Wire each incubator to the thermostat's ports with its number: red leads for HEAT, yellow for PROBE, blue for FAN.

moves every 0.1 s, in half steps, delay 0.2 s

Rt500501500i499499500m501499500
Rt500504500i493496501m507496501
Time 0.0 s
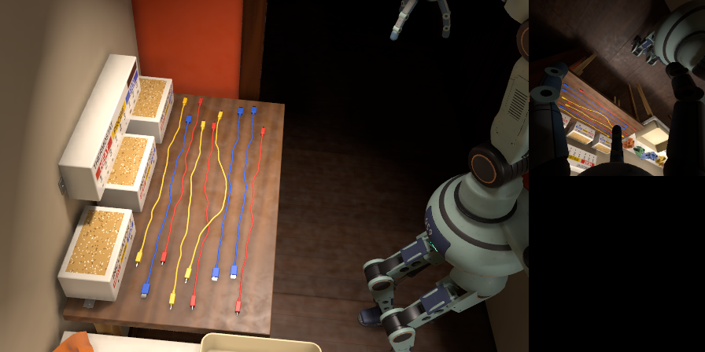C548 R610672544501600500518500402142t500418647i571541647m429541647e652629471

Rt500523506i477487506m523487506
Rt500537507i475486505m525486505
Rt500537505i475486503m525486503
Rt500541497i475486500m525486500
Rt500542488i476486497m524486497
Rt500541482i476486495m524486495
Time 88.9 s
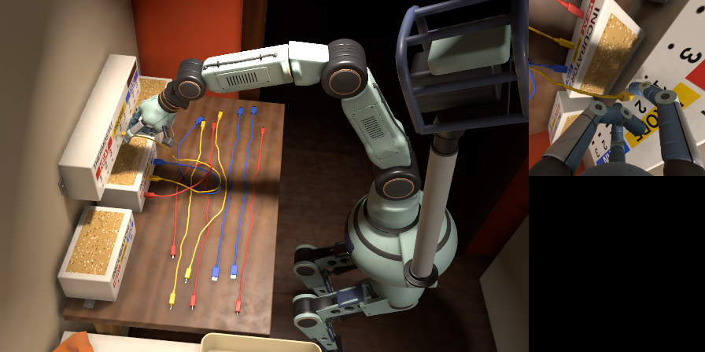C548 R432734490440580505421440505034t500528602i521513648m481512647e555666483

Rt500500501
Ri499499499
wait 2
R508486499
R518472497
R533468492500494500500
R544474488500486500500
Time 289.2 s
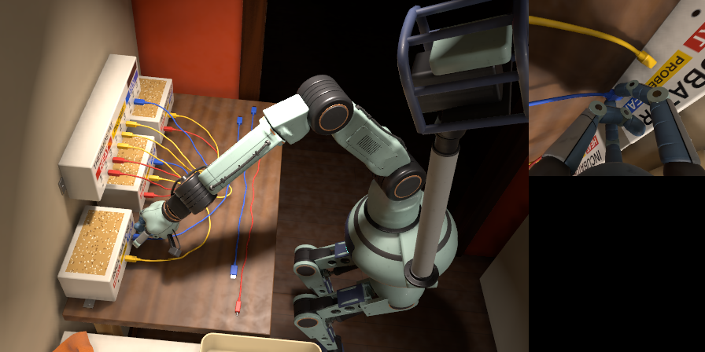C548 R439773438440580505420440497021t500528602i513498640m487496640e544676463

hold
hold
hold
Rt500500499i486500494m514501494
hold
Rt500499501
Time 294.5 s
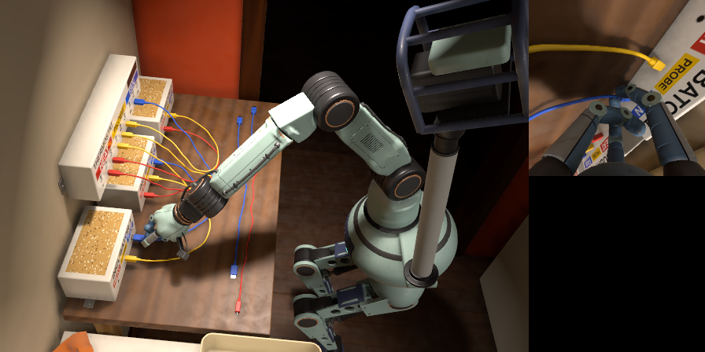C548 R444775437439579505421439505014t500528602i509500645m491500645e547674463

R475496503i499519504m502518503
R474496503i501523506m501521504
R470496505t500500501i503524506m500522504
R463496505i505526507m497524505
R460496507
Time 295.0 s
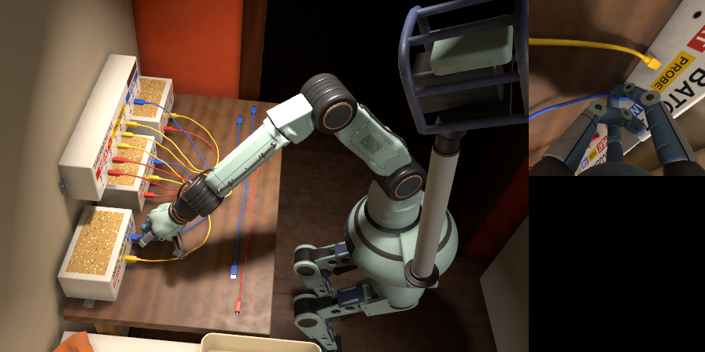C548 R443774437440580506420440505016t500529602i509497645m490497645e545675463

R456498508
R458498507
hold
Ri501522505m501521505
R464502507500500504500t500500499i506525506m497524507
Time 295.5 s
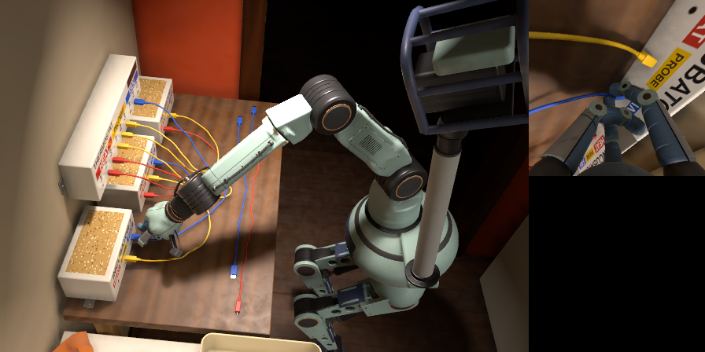C548 R441773438441580505420440505020t500528602i509491643m490492643e545676463

Ri510527508m492526509
R468504506i513529510m487529510
R470504505t500500501i514529511
R480506503
R492508501i498520507m506513502
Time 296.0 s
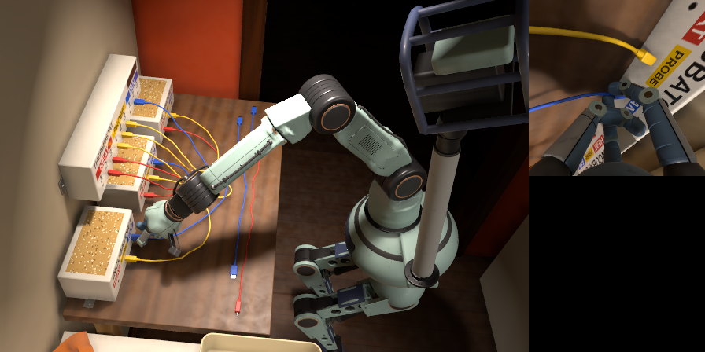C548 R440773438440580505420440505023t500529602i512488641m487496646e544676463

R504508499i501521509m511493496
R516508496i487515499m519488491
R515502499i480510495m515487491
Ri477504492m518485488
Rt500500499m519486487
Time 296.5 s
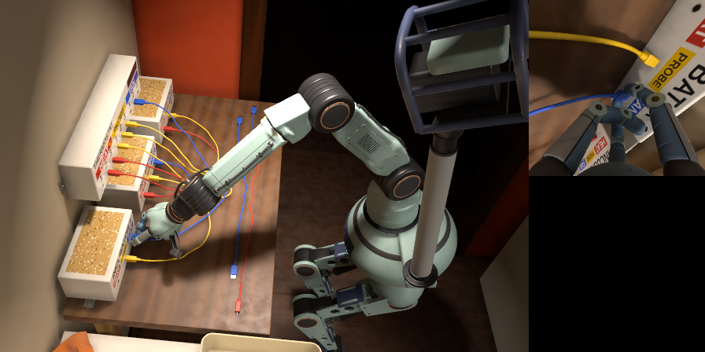C548 R441774438439579505421439505027t500528603i516517652m488507649e545675463

Rm521487486
R500500500500500500500m522490487
Rm523492486
Rt500500501m525495486
hold
hold
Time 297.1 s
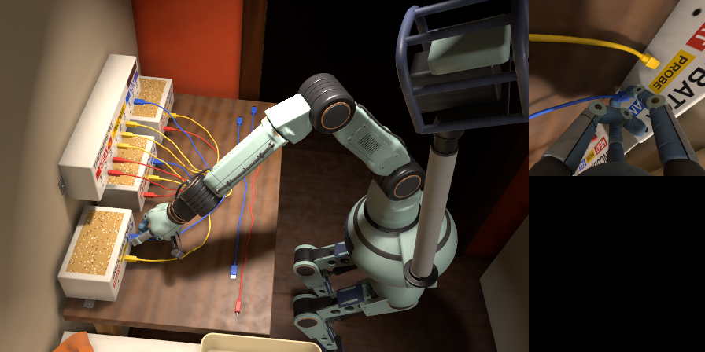C548 R441774438439579505421439504026t500529602i515517652m488504648e545675463

Ri503501500m488507500
Ri506501499m490506499
Ri509501498m490506499
Ri506500498m490506500
Ri503498498m496504500
Ri501497498m499502500
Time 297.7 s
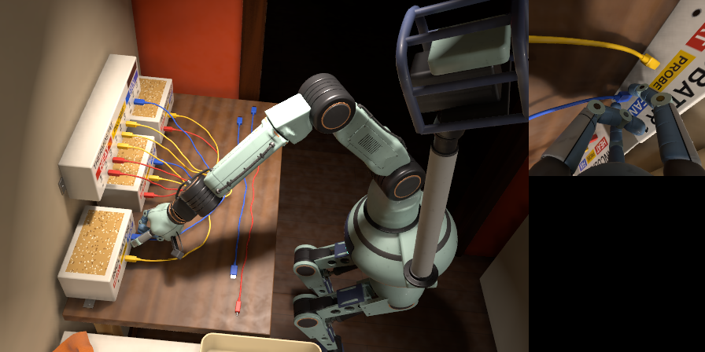C548 R442774437439579505421439505038t500529603i521517650m477511647e545675463

hold
Ri501498498m502500500
hold
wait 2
R511486500
R519468499
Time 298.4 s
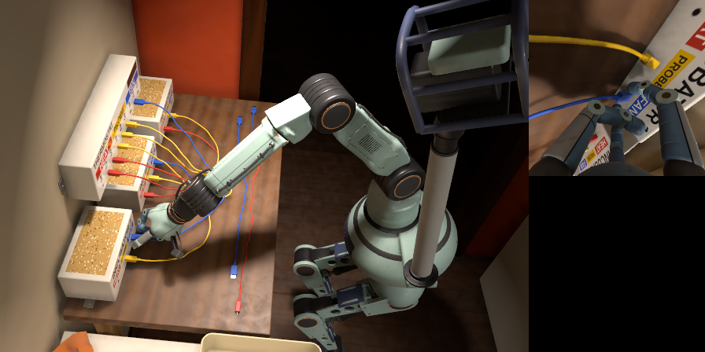C548 R441774438439579505421439505038t500529603i523513647m477513647e545675463

R528448500500504500500
R535436502499510498500
R540420504499520498500
R541410508499528496500
R542408516499532496500
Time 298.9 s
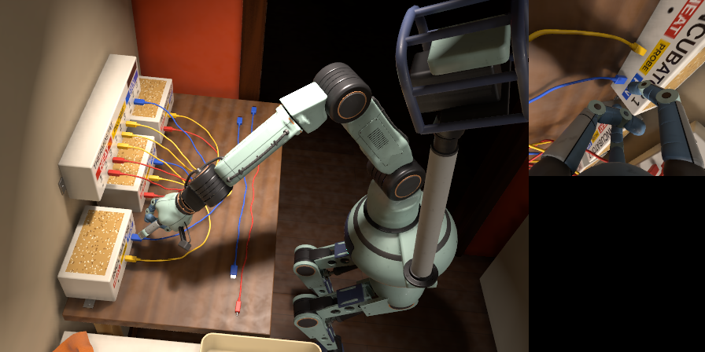C548 R449759438440579509422439511038t500529603i523513647m477513647e555667466

R543414529499534496500
R545430547499536496500
R544446567500536496500
R540468583500534496500
R537486593499532496500
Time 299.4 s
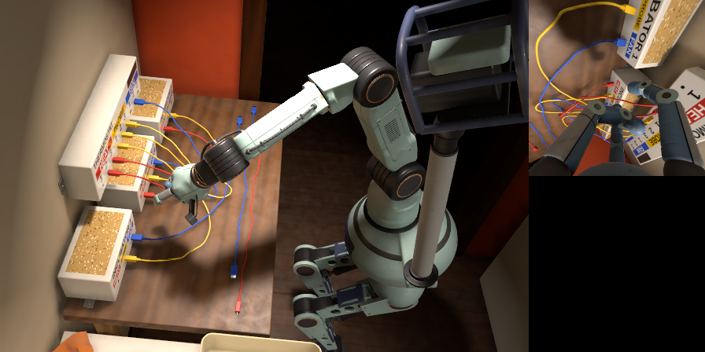C548 R461738449448581526427441536038t500528603i523513647m477513647e567660471

R535496598499532496500
R535500598499532498500
R534500596499532498500
R534500596499530498500
R532500597499530496500
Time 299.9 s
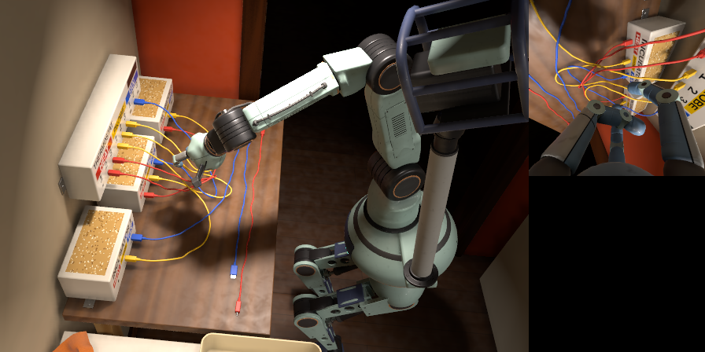C548 R471736476459583539440444557038t500529603i523513647m477513647e575656477

R532500597499530496500
R532500597499530498500
R535500598499532498500
R534500596499530498500
R532500597499530498500
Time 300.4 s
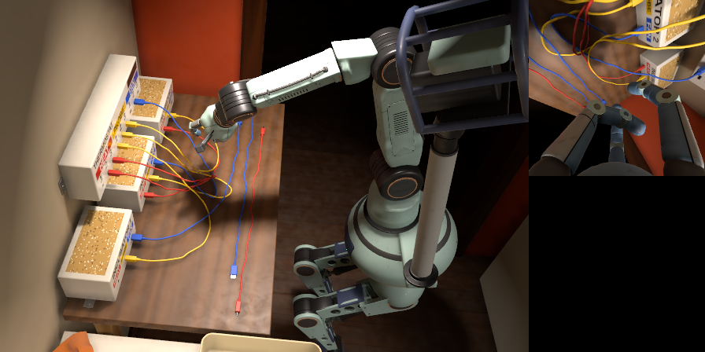C548 R481736503473584547458446573038t500529603i523513647m477513647e579655480

R532500597497530499500
R532500597497530499500
R534500596500530500500
R533500599500530500500
R532504597498532501500
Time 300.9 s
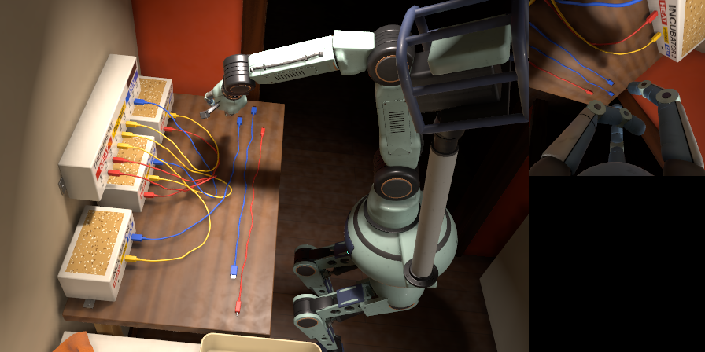C548 R490737530488586550480448583038t500529603i523513647m477513647e579655483

R531512595497532499500
R528534586499526498500
R523558568500518500500
R517580545
R511594528502502499500
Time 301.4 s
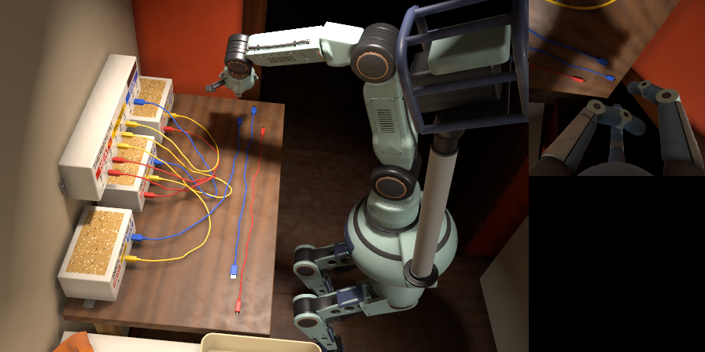C548 R498744554501587549501451587038t500528603i523513647m477513647e571658488

R506598517
R504596511
R502572506
R500546500
R501522497
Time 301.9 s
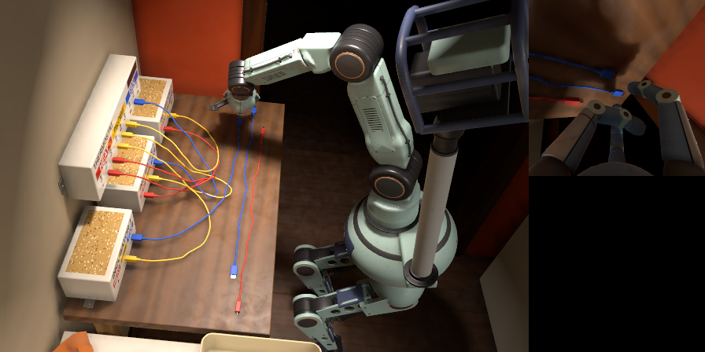C548 R500768559502587550502450587038t500529603i523513647m477513647e562663494

hold
R500500500
hold
hold
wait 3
R496512495500502500500
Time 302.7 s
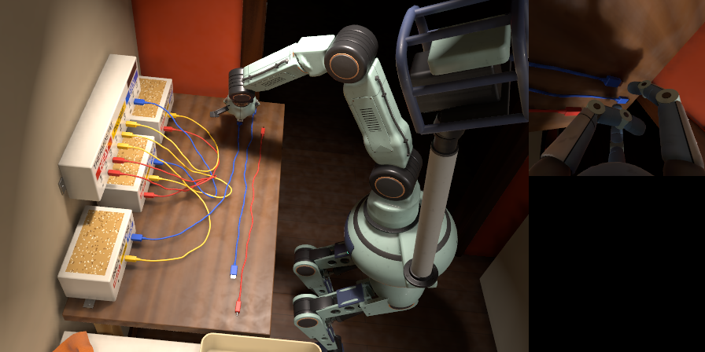C548 R500771559501587550502450587038t500529603i523513647m477513647e560664494

R494524489
R494530489500502500500
R496530491501502502500
R498524494
R499516498
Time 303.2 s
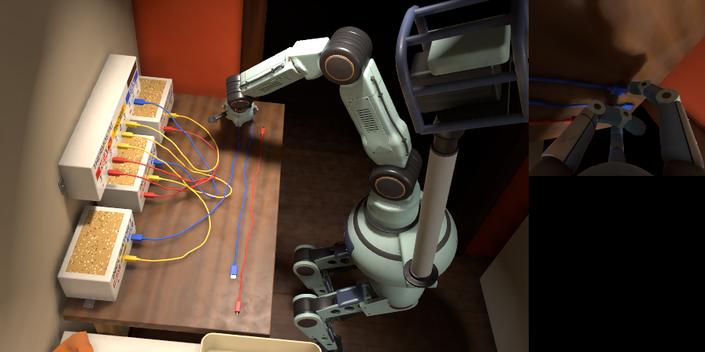C548 R499777557502587550503450586038t500529603i523513647m477513647e557666495

hold
R502502499
hold
hold
Ri491495500m509495500
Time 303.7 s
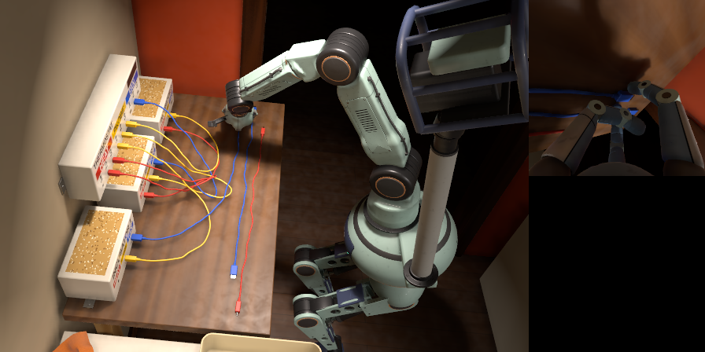C548 R499779556501587550504450586038t500529603i523513647m477513647e556667495

Ri483490494m517490494
Ri481489490m520489490
Ri481489488m519489488
Ri480491487m520491487
Ri478495487m521494487
Ri478498487m522497487
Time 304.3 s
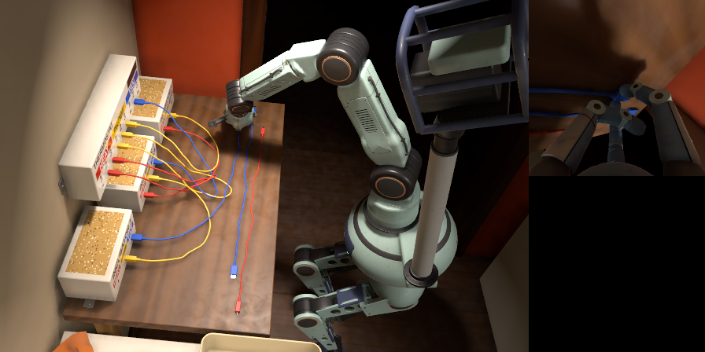C548 R499779556501587550504450586022t500528603i514503643m486503643e556667495

hold
Rt500500499
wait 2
Ri509505498m491505498
hold
Rt500500501i509505498m491505498
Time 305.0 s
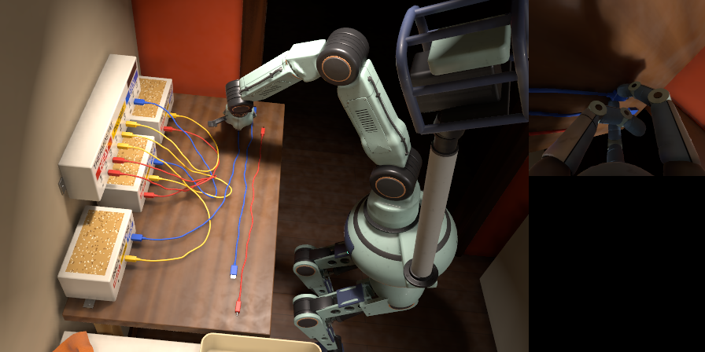C548 R499779556501587550504450586022t500529602i514502642m486503642e556667495

Ri512508500m488508500
Ri506507504m494507504
Ri501505505m499505505
Ri496502504m503502504
Ri497501503m503500503
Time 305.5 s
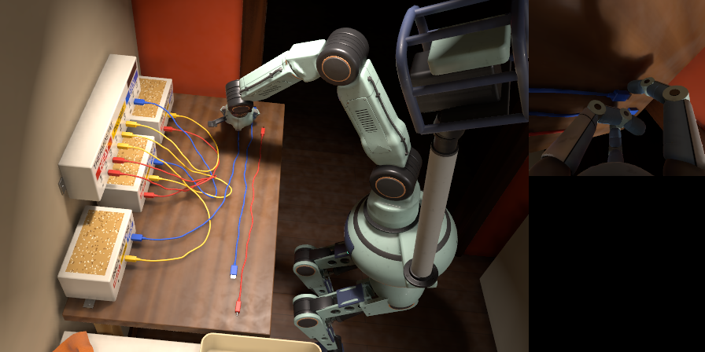C548 R499779556501587550504450586042t500529603i527512643m473513644e556667495

Ri498500502m502500502
hold
hold
hold
R500466504499500498500
R501438508
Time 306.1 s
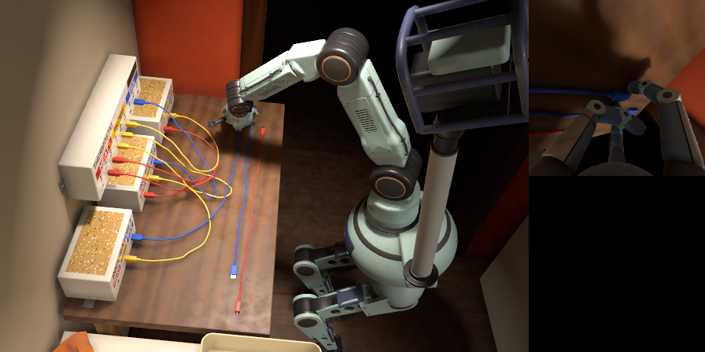C548 R499779556501587550504450586038t500528603i523513646m476513647e556667495

R502452506
hold
hold
hold
hold
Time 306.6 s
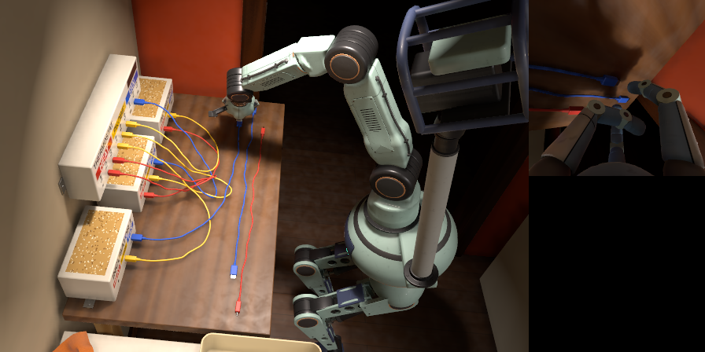C548 R499770557502587550503450587038t500529603i523513646m477513647e560664494

hold
hold
R499512492
R499526485
R499534485502498499500
R500534489
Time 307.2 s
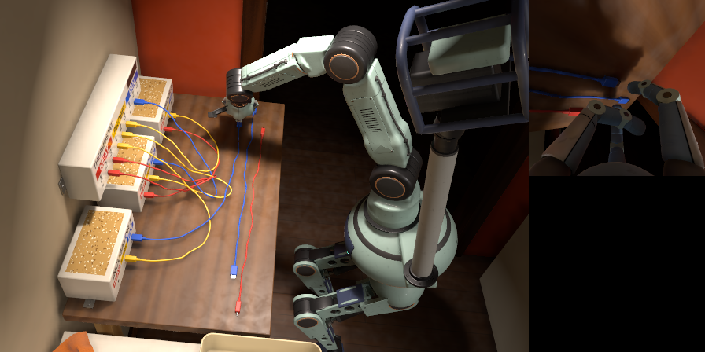C548 R499772556502587550503450587038t500529603i523513646m477513647e559665494

R500526494500498500500
R499518498
hold
R500502500
hold
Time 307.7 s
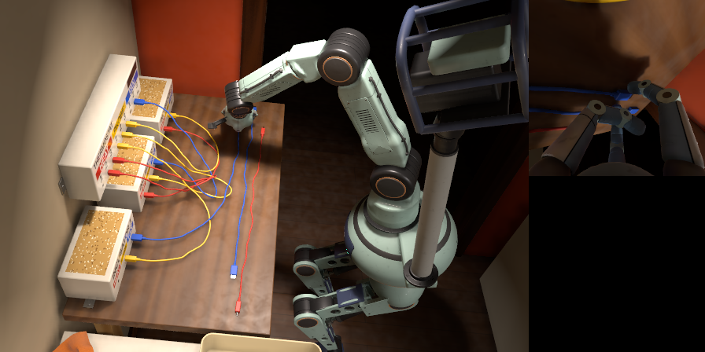C548 R499779554502586550502450586038t500529603i523513646m477513647e556667495

hold
Ri491495500m508495500
Ri483491494m516491495
Ri481489491m519489491
Ri481489489m520489488
Ri480492487m520491487
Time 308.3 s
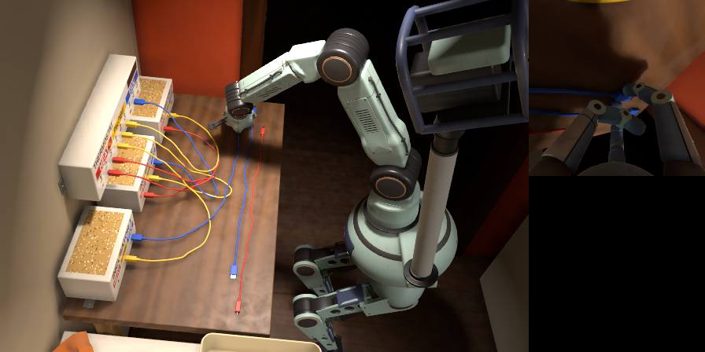C548 R499779554502586550502450586024t500529603i514506644m485507645e556667495

Ri479495487m521494487
Rm522497487
hold
Rm522498488
hold
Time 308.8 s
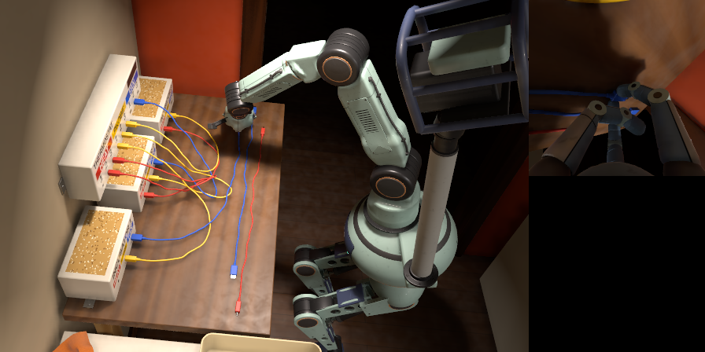C548 R499779554502586550502450586021t500529603i513501642m486502643e556667495

hold
R500488500
R499472498
R501458497
R500450496500496500500
R499444492500482500500
R500444489500470500500
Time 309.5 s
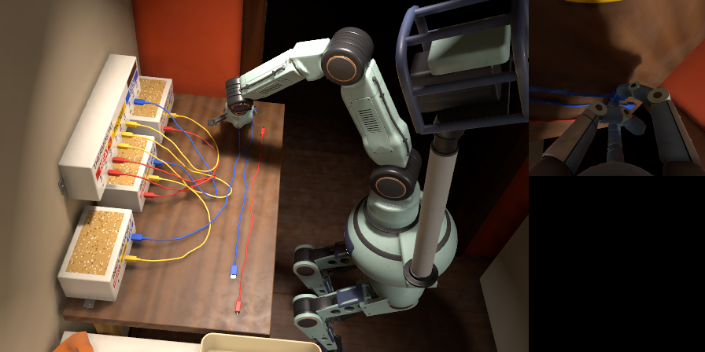C548 R499772554501586550502450586021t500528603i513501642m486502643e561664492

R499444485500466500500
R496442484500464500500
R496444482497464499500
R492446479498464501500
R488444474500464500500
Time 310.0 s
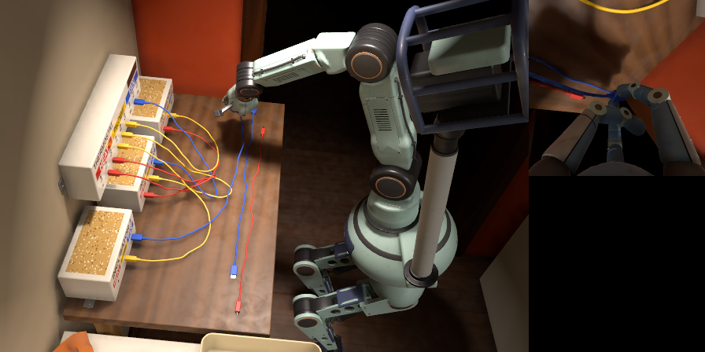C548 R498757550487586549477450583021t500529603i513501642m486502643e575657487

R482442468500464500500
R476444464500464500500
R473444461500462500500
R473446461500464500500
R472446459500464500500
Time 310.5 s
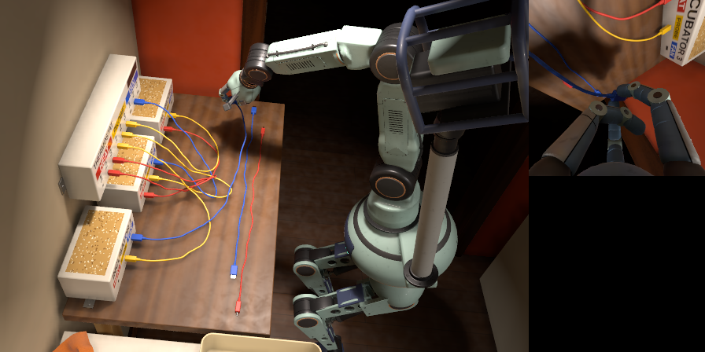C548 R493742542471587541450450571021t500528603i513501642m486502643e585654482

R472448459498464501500
R470446460498464501500
R464450462500462500500
R461456463500462500500
R453460466500464500500
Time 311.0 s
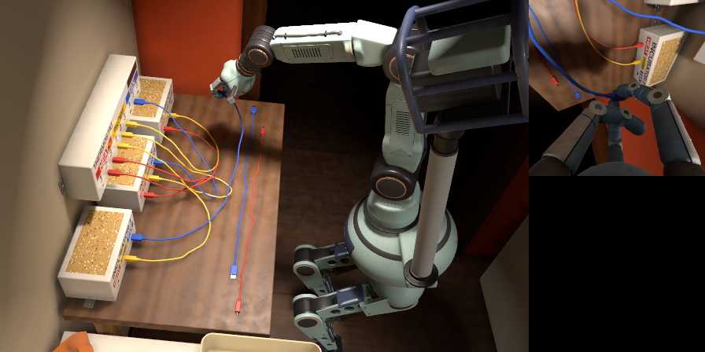C548 R485727530459587529429450550021t500529603i513501642m486502643e589653480

R447464467500464500500
R442470470500464500500
R439474474498464501500
R432480478498468501500
R423484484500474500500
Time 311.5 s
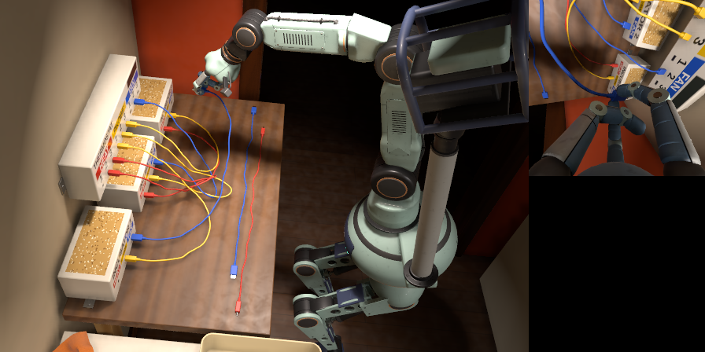C548 R471717521452587514416450523021t500528603i513501642m486502643e581655483

R414490494501482502500
R411496501499490503500
R414506504499494503500
R422516503501496502500
R444520504
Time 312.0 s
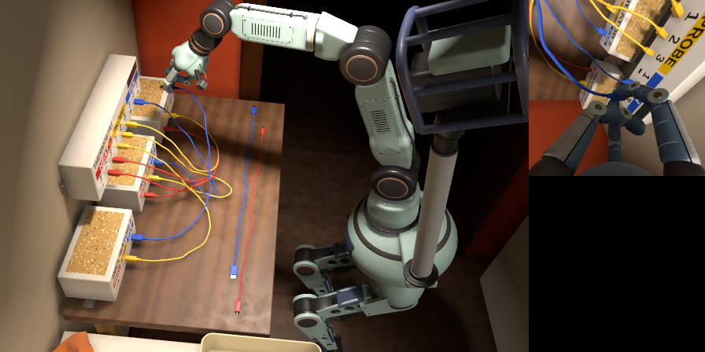C548 R448714518451587504413451508021t500529603i513501642m486502643e560664490

R463522503
R484514502
R496504501
hold
hold
